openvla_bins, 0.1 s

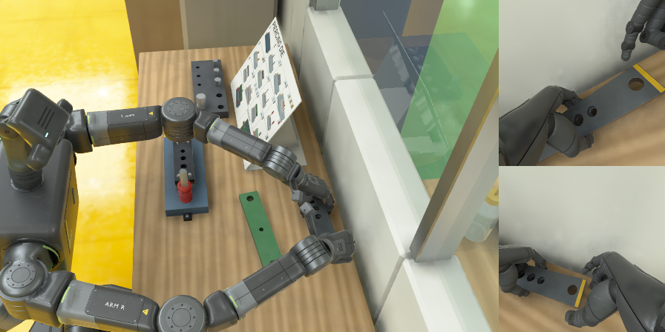R 205 190 1313, -13 13 98, 98 -14 15, 49, tips 15 3 124, 15 91 125, 6 43 74, -10 40 65, -21 39 59. L 183 132 1436, 0 74 67, -98 14 -15, 37, tips 13 -20 124, 23 -74 124, 6 -68 123, -10 -43 56, -22 -42 51. Base. Camera 1163, 1 -67 -74

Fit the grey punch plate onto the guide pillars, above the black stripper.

114 128 113 122 126 125 129 128 128 128 128 128 128 128 128 128 128 128 128 128 128 128 128 128 128 128 128 128 57 128 128 128 128 128 128 128 128 128 128 128 128 128 128 128 128 128 128
